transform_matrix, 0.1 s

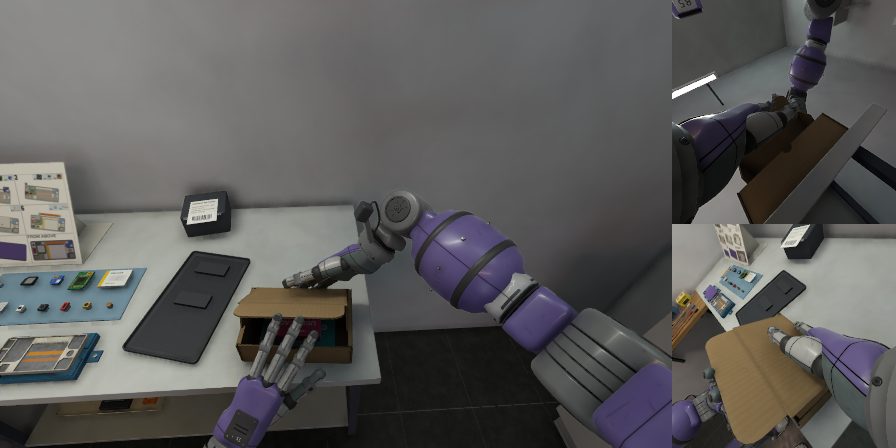R 487 32 90, -78 36 -52, 62 59 -52, 52, tips 69 87 86, 34 148 90, 5 160 93, -23 150 91. L 441 81 45, 94 -24 -25, -15 38 -91, 50, tips 69 -87 87, 34 -144 95, 6 -161 92, -23 -152 87. Base. Camera 189 0 549, 76 0 -65, 0 -100 0
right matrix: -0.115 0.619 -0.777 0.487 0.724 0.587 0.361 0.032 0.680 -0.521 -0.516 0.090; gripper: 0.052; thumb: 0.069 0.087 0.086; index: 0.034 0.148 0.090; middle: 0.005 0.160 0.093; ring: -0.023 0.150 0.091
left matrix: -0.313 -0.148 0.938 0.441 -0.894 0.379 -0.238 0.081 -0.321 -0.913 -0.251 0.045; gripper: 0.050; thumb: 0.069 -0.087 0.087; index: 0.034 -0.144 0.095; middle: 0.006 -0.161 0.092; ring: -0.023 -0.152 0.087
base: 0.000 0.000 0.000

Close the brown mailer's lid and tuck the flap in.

right matrix: -0.133 0.623 -0.771 0.483 0.723 0.593 0.354 0.033 0.678 -0.510 -0.530 0.088; gripper: 0.037; thumb: 0.069 0.088 0.087; index: 0.034 0.144 0.095; middle: 0.006 0.156 0.100; ring: -0.022 0.148 0.095
left matrix: -0.330 -0.222 0.918 0.448 -0.894 0.385 -0.228 0.083 -0.303 -0.896 -0.326 0.024; gripper: 0.035; thumb: 0.068 -0.088 0.086; index: 0.035 -0.145 0.093; middle: 0.006 -0.150 0.106; ring: -0.023 -0.141 0.101
